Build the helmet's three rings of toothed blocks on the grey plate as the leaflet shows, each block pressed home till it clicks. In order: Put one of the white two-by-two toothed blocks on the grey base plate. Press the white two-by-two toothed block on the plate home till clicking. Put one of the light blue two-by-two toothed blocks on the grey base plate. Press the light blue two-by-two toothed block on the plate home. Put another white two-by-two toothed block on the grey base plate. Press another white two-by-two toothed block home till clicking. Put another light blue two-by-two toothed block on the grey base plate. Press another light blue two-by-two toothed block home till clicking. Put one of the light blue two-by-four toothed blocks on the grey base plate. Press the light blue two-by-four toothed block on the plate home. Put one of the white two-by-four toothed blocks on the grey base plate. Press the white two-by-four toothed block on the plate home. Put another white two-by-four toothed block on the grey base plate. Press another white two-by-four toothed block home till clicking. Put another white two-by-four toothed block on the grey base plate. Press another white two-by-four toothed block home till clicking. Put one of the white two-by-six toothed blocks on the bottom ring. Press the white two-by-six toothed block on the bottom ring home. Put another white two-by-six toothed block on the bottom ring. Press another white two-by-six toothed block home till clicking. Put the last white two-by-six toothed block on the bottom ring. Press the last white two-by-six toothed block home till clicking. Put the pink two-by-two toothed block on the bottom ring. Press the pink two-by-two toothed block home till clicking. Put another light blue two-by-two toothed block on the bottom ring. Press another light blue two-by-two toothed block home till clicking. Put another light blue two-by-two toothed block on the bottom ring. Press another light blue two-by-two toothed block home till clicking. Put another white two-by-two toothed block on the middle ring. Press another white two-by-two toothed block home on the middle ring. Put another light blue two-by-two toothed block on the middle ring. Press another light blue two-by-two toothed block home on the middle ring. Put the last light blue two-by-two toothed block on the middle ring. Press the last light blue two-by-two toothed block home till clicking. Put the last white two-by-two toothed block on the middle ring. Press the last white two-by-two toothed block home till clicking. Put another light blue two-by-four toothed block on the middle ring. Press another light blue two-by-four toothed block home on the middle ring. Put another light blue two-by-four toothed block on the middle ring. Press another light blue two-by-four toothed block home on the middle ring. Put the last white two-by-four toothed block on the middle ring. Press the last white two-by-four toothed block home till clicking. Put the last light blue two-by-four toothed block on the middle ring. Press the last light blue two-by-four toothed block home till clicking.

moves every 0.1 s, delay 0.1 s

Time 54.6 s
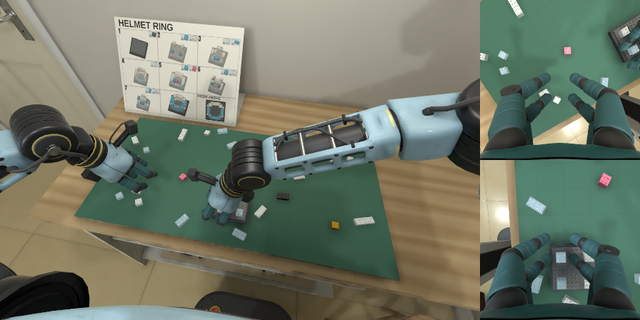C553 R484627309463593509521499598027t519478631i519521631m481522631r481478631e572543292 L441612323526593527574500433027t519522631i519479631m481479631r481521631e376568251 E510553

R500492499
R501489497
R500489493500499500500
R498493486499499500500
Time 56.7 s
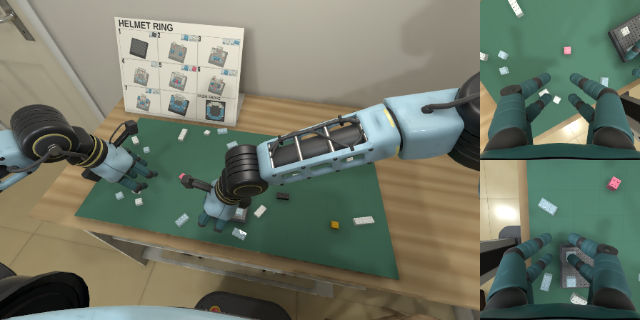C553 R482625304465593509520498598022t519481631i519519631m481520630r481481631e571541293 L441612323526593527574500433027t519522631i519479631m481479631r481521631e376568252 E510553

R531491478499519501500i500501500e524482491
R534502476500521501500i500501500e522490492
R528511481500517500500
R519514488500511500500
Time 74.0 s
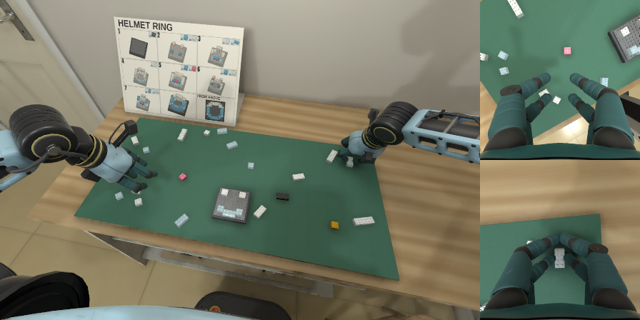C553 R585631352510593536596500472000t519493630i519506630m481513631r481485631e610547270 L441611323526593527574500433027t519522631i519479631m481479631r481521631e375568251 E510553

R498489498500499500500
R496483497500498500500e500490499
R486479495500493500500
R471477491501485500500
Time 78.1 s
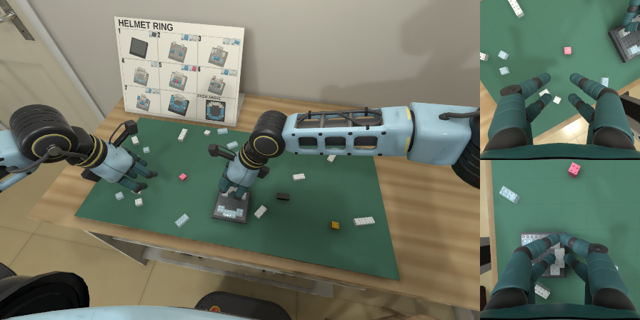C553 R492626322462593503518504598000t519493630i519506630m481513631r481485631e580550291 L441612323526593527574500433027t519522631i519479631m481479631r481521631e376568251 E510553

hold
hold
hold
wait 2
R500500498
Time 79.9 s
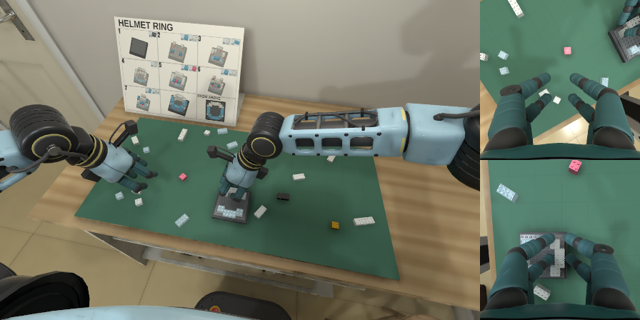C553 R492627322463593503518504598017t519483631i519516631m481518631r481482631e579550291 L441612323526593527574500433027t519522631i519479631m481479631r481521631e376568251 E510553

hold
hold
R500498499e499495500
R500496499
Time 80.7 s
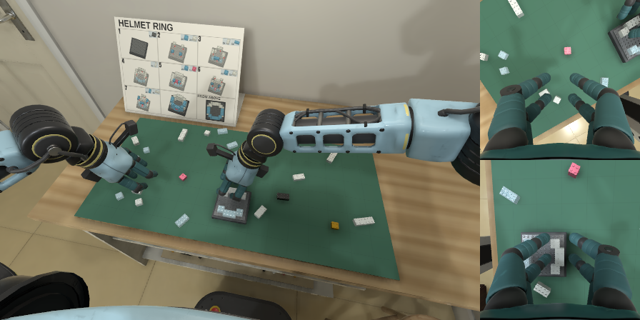C553 R492625322463593504518504598027t519478631i519521631m481522631r481478631e579548291 L441612323526593527574500433027t519522631i519479631m481479631r481521631e376568251 E510553

R504496514503501500500
R503500512
R502503506502500500500
R502506503
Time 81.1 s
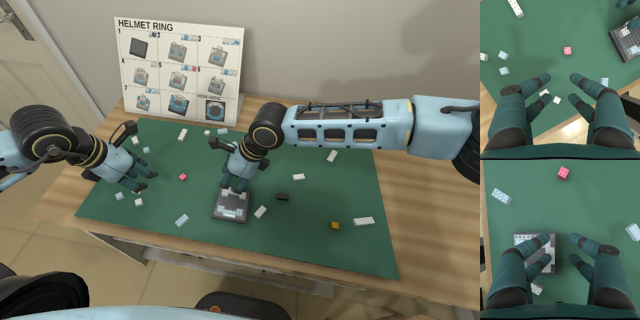C553 R493624326463593506519501598027t519478631i519521631m481522631r481478631e579548291 L441612323526593527574500433027t519522631i519479631m481479631r481521631e376568251 E510553

R501510500501500500500
R499514498
R499516497
R499515498
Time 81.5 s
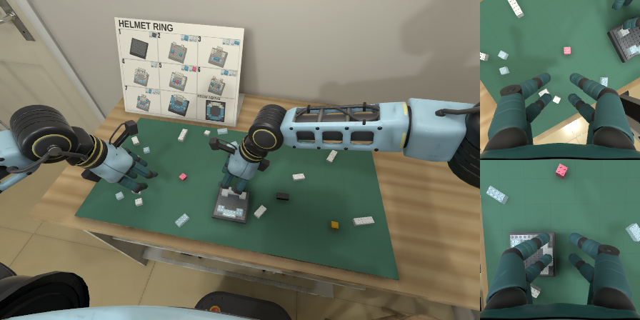C553 R493625327463593507519500598027t519478631i519521631m481522631r481480629e579549292 L441612323526593528574500433027t519522631i519479631m481479631r481521631e376568252 E510553

Rr500497503
Rr500495505
Rr500494506
Rr500492506
R501510502 L500500502
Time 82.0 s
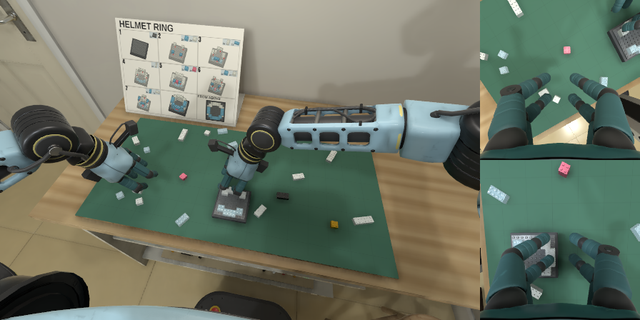C553 R493626327464593506519501598027t519478631i519521631m481522631r481483628e578550293 L441612323526593528574500433027t519522631i519479631m481479631r481521631e376568253 E510553

R501503502r500490507 L499500505500497500500
R502494502502501501500r500489507 L496501510500494500500
R511482506502508501500r500489506e510483496 L493502516500489500500
R521473509502516501500r500489504e519477492 L489502521500485500500
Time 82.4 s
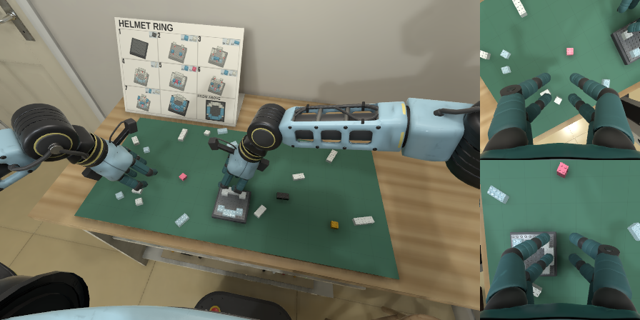C553 R493625327464593506520501598027t519478631i519521631m481522631r481479633e578549292 L440612325524593528577500436027t519522631i519479631m481479631r481521631e375568252 E510553

R536470513501527500500r500497500e525471488 L486502525500480500500
R547475517501534500500r500504497 L484502528500478500500
R553482520500539500500r500506497 L484503532501476501500
R555486522500540500500r500505497 L483504533501476501500
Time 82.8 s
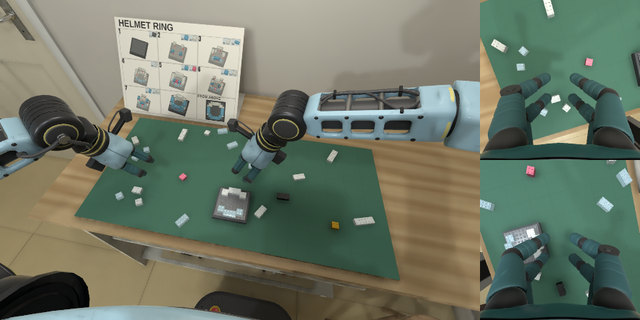C553 R505616332467593518549500587027t519478631i519521631m481522631r481475633e586541288 L435613334518593533589499454027t519522631i519479631m481479631r481521631e375563257 E510553

R556489522500541500500 L482505533501475501500
R556491521500541500500r500501499 L482505533501475500500
R556493520500541500500e516489487 L482505532501475500500
R557494520500541500500e512490489 L482505532501476500500
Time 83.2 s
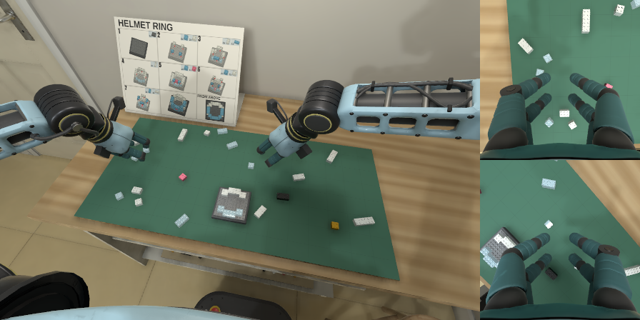C553 R524612340479593531583500555027t519478631i519521631m481522631r481479631e594536282 L429615345507593536598499481027t519522631i519479631m481479631r481521631e376553266 E510553

R557495520500541499500e511493490 L482506532501476501500
R557497519500541499500e508494492 L482507532500476501500
R557498519500541499500 L483507532500475500500
R558500518500541499500 L483508531500475500500
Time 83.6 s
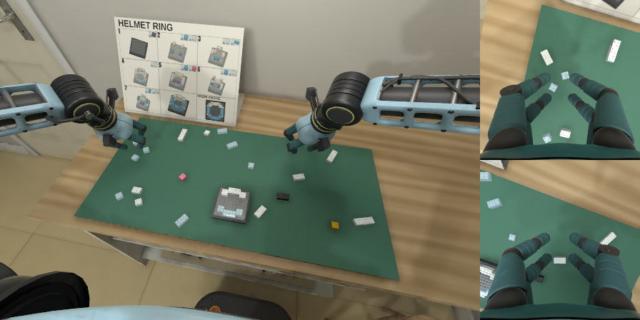C553 R543611347495593537599501511027t519478631i519521631m481522631r481478631e599533278 L422618356496593537600500510027t519522631i519479631m481479631r481521631e381542276 E510553

R558502518500541499500 L483509531501475500500
R556505517500540499500 L483511530501476501500e528486534
R551508515500537499500 L485513527501478501500e530487533
R543511512500531499500e501520505 L487514523501482501500e530489530
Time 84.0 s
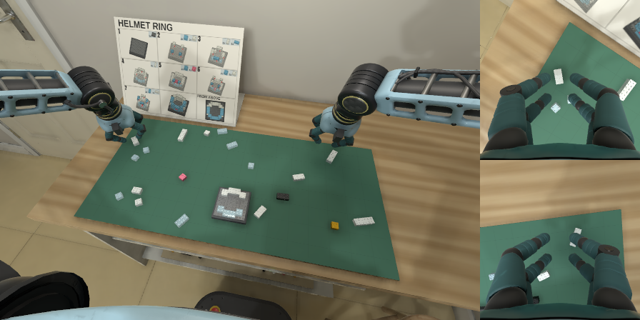C553 R563612353513593535593501464027t519478631i519521631m481522631r481478631e600534277 L416621367486593534593500538027t519522631i519479631m481479631r481521631e388536287 E510553

R531513508500523499500e507538503 L491513516501487500500e523496523
R521515505500515500500e510547500 L495512509
R512513501e507540500 L498509502500497500500
R506509499e503525500 L499506500e508499507
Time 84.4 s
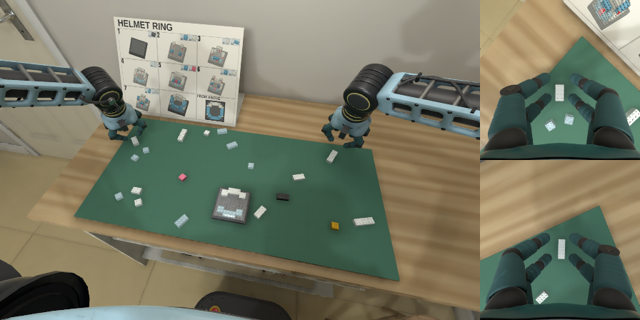C553 R573616356521593530581500441027t519478631i519521631m481522631r481478631e602543277 L413626373482593532586500551027t519522631i519479631m481479631r481521631e396533295 E510553

R502505499e500512501 L500503499
Re499504501
hold
hold
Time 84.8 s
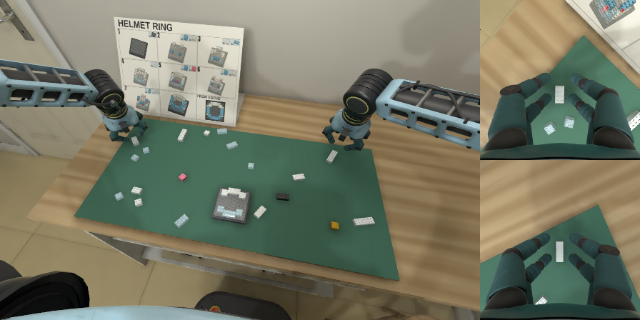C553 R574618356522593530580500440027t519478631i519521631m481522631r481478631e603550277 L413627373481593532586500551027t519522631i519479631m481479631r481521631e398533296 E510553

L500499498
hold
L500500499
L500503499
L500505500
L499506500
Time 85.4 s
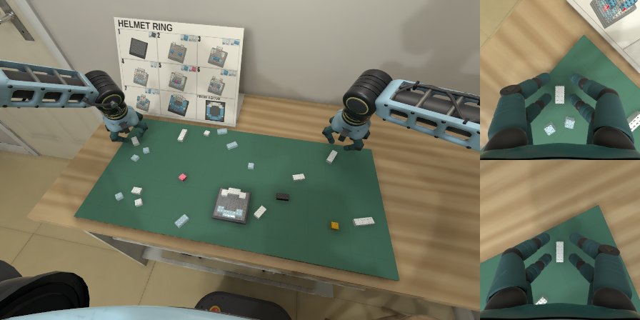C553 R574618356522593530580500440027t519478631i519521631m481522631r481478631e603550277 L413628373481593532586500551027t519522631i519479631m481479631r481521631e398533297 E510553

L499506500
L500506499
L501505499
L501503498
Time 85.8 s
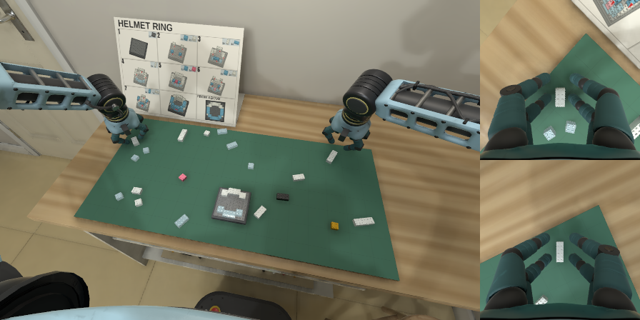C553 R574618356522593530580500440027t519478631i519521631m481522631r481478631e603550277 L412630373481593532586500551027t519522631i519479631m481479631r481521631e399534297 E510553

L500503498
L500502498
L500503499
L500499499
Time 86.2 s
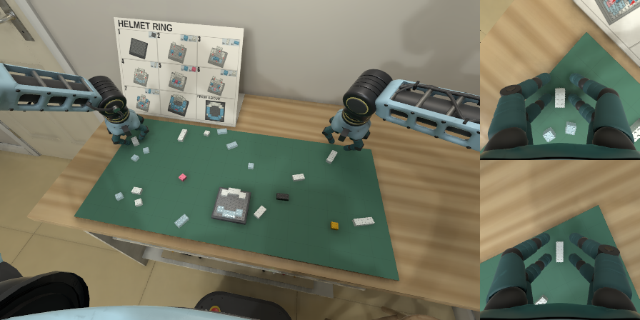C553 R574618356522593530580500440027t519478631i519521631m481522631r481478631e603550277 L412631373481593532586500551027t519522631i519479631m481479631r481522631e399535298 E510553

hold
hold
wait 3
Lt500496500i500505500m500505500r500495500
hold
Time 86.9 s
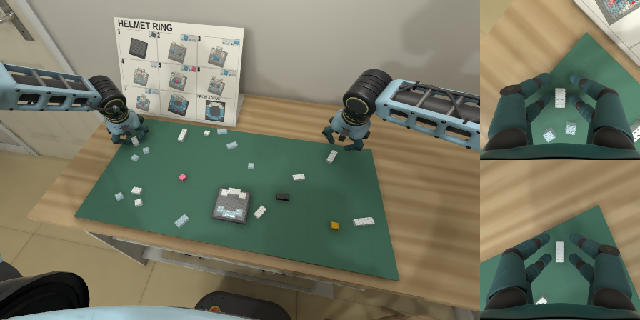C553 R574618356522593530580500440027t519478631i519521631m481522631r481478631e603550277 L412631373481593532586500551027t519522631i519479631m481478631r481522631e399535298 E510553

Lt500496500i500506500m500506500r500494500
Lt500496500i500506500m500506500r500494500
Lt500496500i500505500m500505500r500494500
Lt500496500i500506500m500506500r500494500
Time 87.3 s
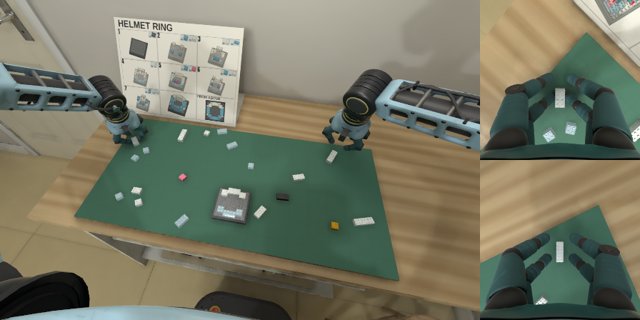C553 R574618356522593530580500440027t519478631i519521631m481522631r481478631e603550277 L412631373481593532586500551014t519516631i519485631m481485631r481516632e399535298 E510553

Lt500496501i500506500m500501500r500499500
Lt500496500i500506500r500499499
Lt500495500i500506500m500500499
Lt500494500i500505500
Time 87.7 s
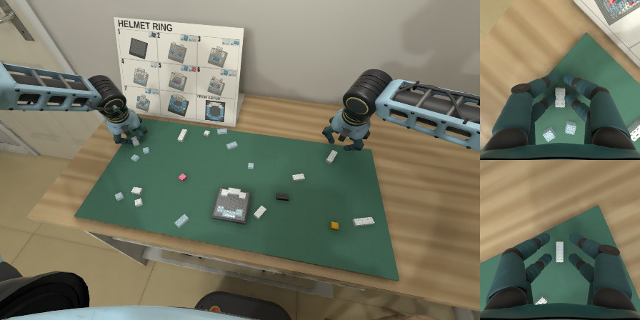C553 R574618356522593530580500440027t519478631i519521631m481522631r481478631e603550277 L412631373481593532586500551003t519511631i519492631m481486632r481515632e399535298 E510553

Lt500495500
Lt500498499i500502499m500502499r500498499
Lt500497498i500506497m500507498r500493498
Lt500498498
Lt500497499i500506497r500493498
Lt500497499
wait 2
L501496498
L501492498
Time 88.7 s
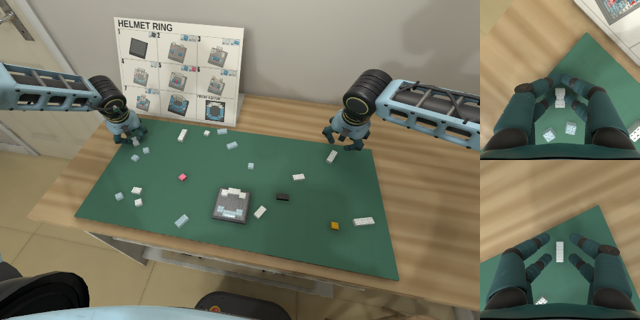C553 R574618356522593530580500440027t519478631i519521631m481522631r481478631e603550277 L412631373481593532586500551000t519508631i519495631m481486631r481515631e399535298 E510553

L502484497i500505498m500506498
L506478495501502500500t500498499
L516471488501504500500
L527466480500507500500
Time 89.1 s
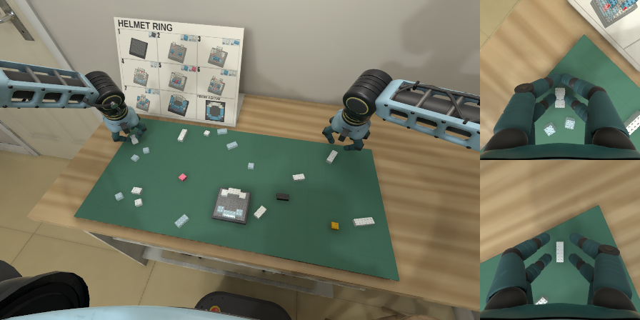C553 R574618356522593530580500440027t519478631i519521631m481522631r481478631e603549277 L413627372481593532586500550000t519508631i519495631m481486631r481514631e398533296 E510553

L539462471500511500500
L547462465499513501500i500504498
L548468464499513500500
L544476467499512500500
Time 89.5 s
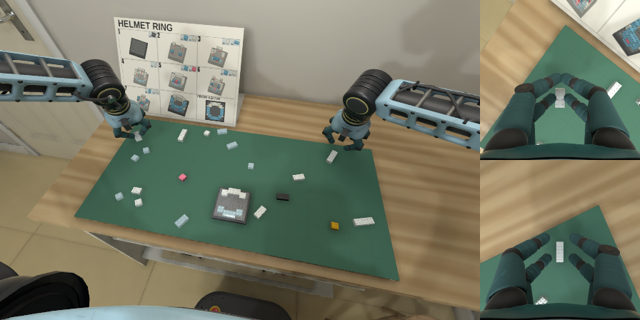C553 R574618356522593530580500440027t519478631i519521631m481522631r481478631e603550277 L424615365485593535591499541000t519508631i519495631m481486631r481514631e395526290 E510553

L534486474499509500500
L525494481500507500500
L515500488e501500502
L508502494
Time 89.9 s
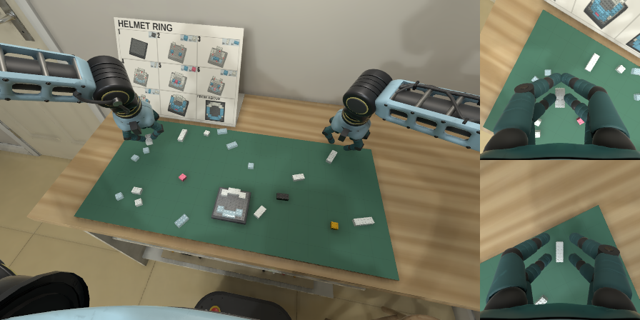C553 R574618356522593530580500440027t519478631i519521631m481522631r481478631e603550277 L436609355489593536595500530000t519508631i519495631m481486631r481514631e395522288 E510553

L503502497499501500500
Lt500498499
hold
hold
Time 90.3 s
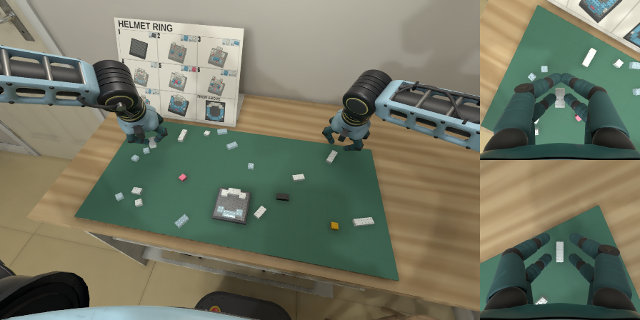C553 R574619356522593530580500440027t519478631i519521631m481522631r481478631e603550277 L438610354489593536596500528000t519508631i519495631m481486631r481514631e395522288 E510553

hold
L497499498
L490497498501498500500
L479495496501495501500
L467494494501491502500
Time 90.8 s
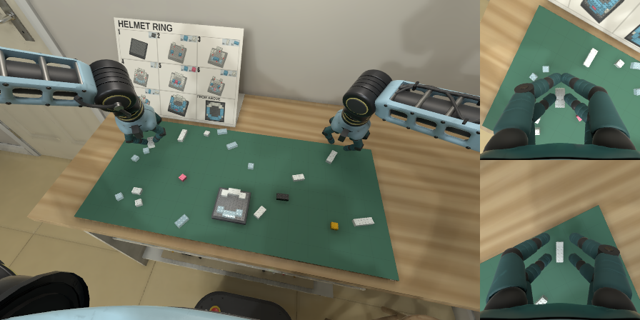C553 R574619356522593530580500440027t519478631i519521631m481522631r481478631e603550277 L437610354489593536596500529000t519508631i519495631m481486631r481514631e394523287 E510553

L457493490501489502500e481505476
L452495485501487501500t500498499
L453499479499485500500
L459505474498485498500i500503498
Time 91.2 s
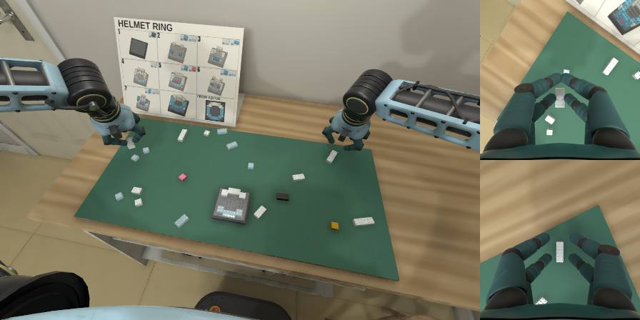C553 R574618356522593530580500440027t519478631i519521631m481522631r481478631e603549277 L423608351484592535591501540000t519508631i519495631m481486631r481514631e387525279 E510553

L470512470496486496500e475534469
L487518468495489494500e477544472
L507523469494493492500e482554480
L529525472494499490500e489560491
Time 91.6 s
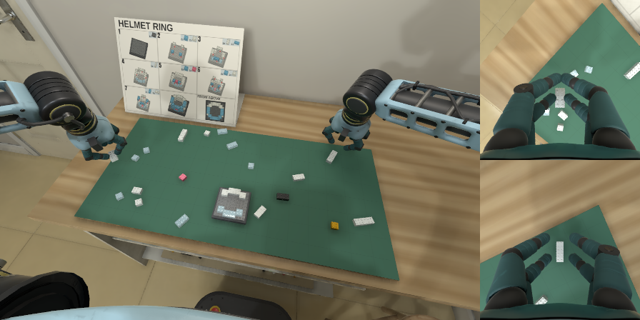C553 R574618356522593530580500440027t519478631i519521631m481522631r481478631e603550277 L414612342485594529584497554000t519508630i519495630m481486631r481514631e379535268 E510553

L550523476494505490500e496566502
L568517480495511490500e506568515
L581508485497517492500e516563529
L587499487499522494500e524551539
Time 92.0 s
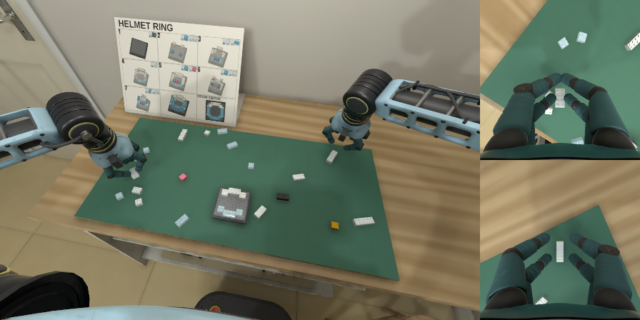C553 R574618356522593530580500440027t519478631i519521631m481522631r481478631e603550277 L430620334497597523587491549000t519508630i519495630m481486631r481514631e376555267 E510553

L586490487502525498500e530538546
L582484486504526501500e533525549
L573480485506526504500e535514549
L562478486508525505500e536504545
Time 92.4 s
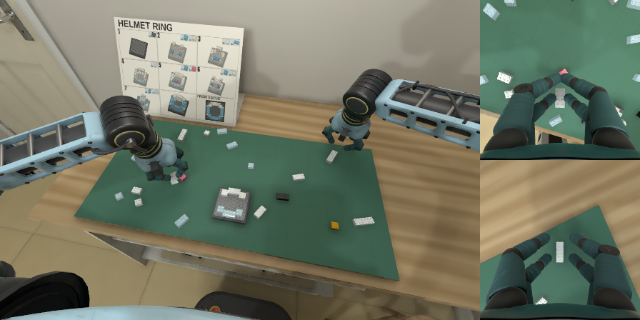C553 R574618356522593530580500440027t519478631i519521631m481522631r481478631e603550277 L459617329506597525597488523000t519508630i519495630m481486631r481514631e385570281 E510553

L550479486509522507500e533497540
L539481487509519507500e529492533
L529484489508515506500e524490526
L520488492506512505500e519490519
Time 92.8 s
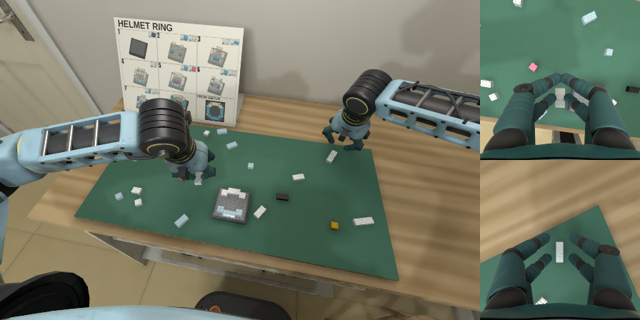C553 R574618356522593530580500440027t519478631i519521631m481522631r481478631e603550277 L475610325505594533600496497000t519508630i519495630m481486631r481514631e397571295 E510553

L512492495504507503500
L506496497502504502500
hold
hold
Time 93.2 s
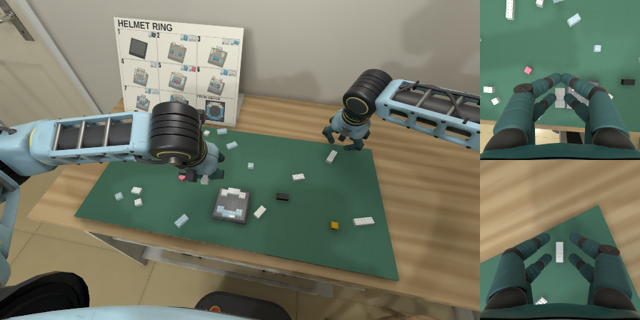C553 R574618356522593530580500440027t519478631i519521631m481522631r481478631e603550277 L479607324504593537599500488000t519508630i519495630m481486631r481514631e402568300 E510553

hold
hold
hold
L499500499
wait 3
L505506494502501500500
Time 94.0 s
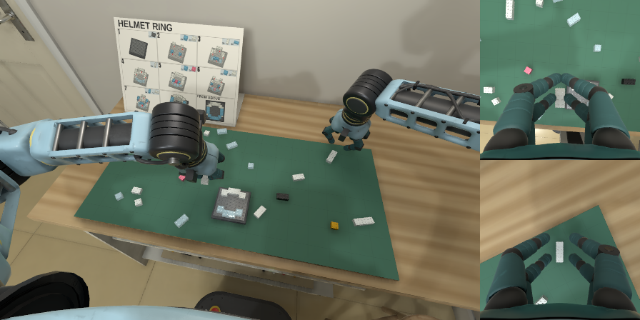C553 R574618356522593530580500440027t519478631i519521631m481522631r481478631e603550277 L479608324505593537599500488000t519508630i519495630m481486631r481514631e402568300 E510553

L510514490505503499500
L517526485507505499500
L520534483508506498500
L516534485507505499500
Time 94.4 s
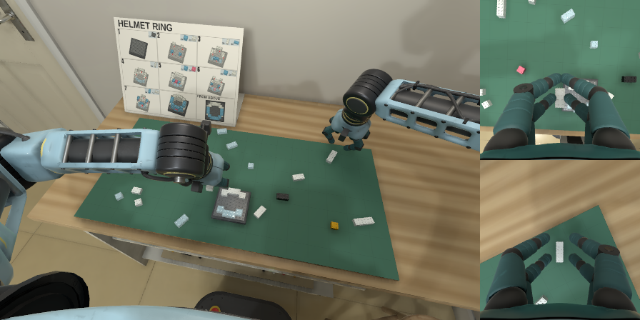C553 R574618356522593530580500440027t519478631i519521631m481522631r481478631e603550277 L483613321506591542599500485000t519508630i519495630m481486631r481514631e403570300 E510553

L511528489
L504518494
L502511497
hold
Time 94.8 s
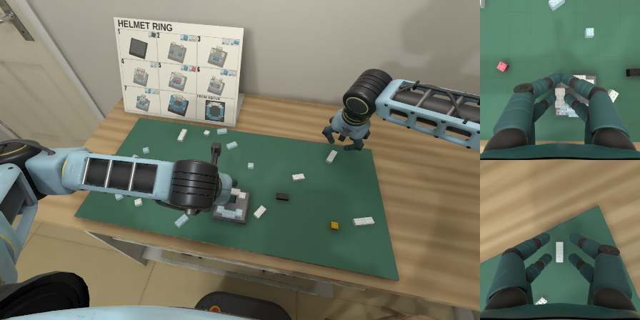C553 R574618356522593530580500440027t519478631i519521631m481522631r481478631e603550277 L487622318508589546598500481000t519508630i519495630m481486631r481514631e406576300 E510553

hold
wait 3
L500500499501500501500
L500501499
L500502499
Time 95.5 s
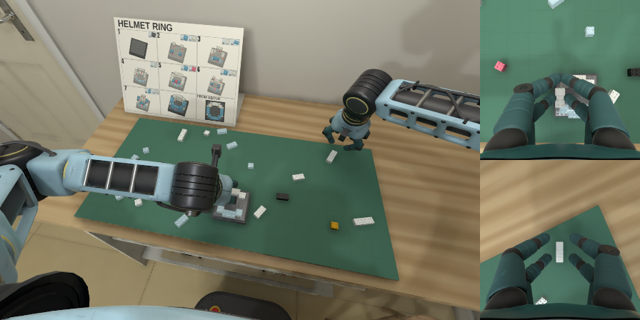C553 R574618356522593530580500440027t519478631i519521631m481522631r481478631e603550277 L487623318509588546598500481000t519508630i519495630m481486631r481514631e406577300 E510553

L500503499
L500503499
L500502499499500500500
L499501498
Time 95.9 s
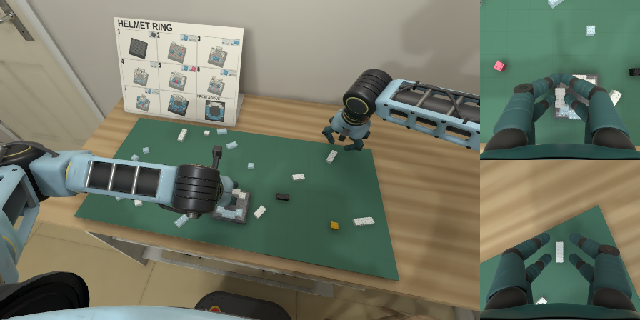C553 R574618356522593530580500440027t519478631i519521631m481522631r481478631e603550277 L487624318508588546598501481000t519508630i519495630m481486631r481514631e407577300 E510553

L499501499496500501500
L500502500493500502500
L500503501492500502500
L501504501493500501500
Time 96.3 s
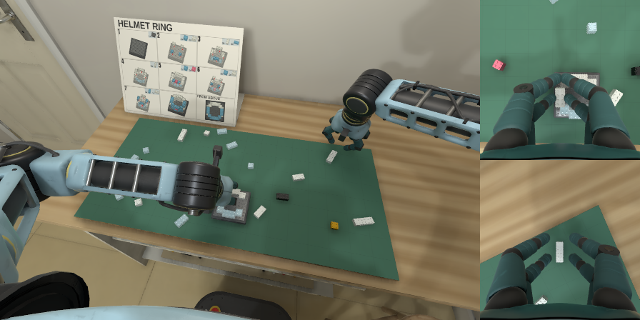C553 R574618356522593530580500440027t519478631i519521631m481522631r481478631e603550277 L487625318507590543598501481000t519508630i519495630m481486631r481514631e407577300 E510553

L500504500
L500504500498500500500
L500503499
L500502499
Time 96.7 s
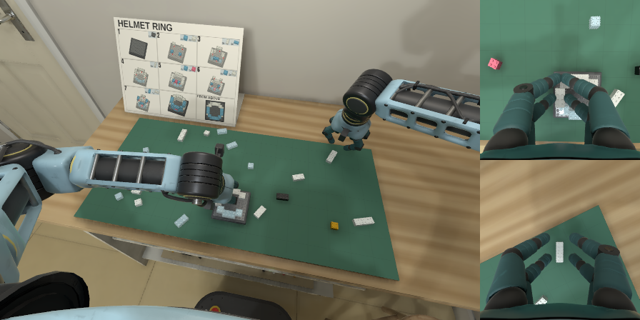C553 R574618356522593530580500440027t519478631i519521631m481522631r481478631e603550277 L487626318506593537598501481000t519508630i519495630m481486631r481514631e407577300 E510553

Li500504498
hold
hold
hold
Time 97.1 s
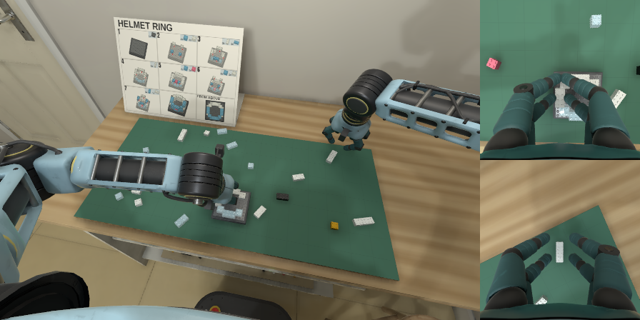C553 R574618356522593530580500440027t519478631i519521631m481522631r481478631e603550277 L487627318506593537598501481000t519508630i519495630m481486631r481514631e407577300 E510553

Lt500500499i500502499m500505498r500495498
Lt500506500i500494500m500500499r500500499
Lt500513501i500485501m500494500r500505500
Lt500513501i500483501m500492500r500507500
Lm500493500r500507500
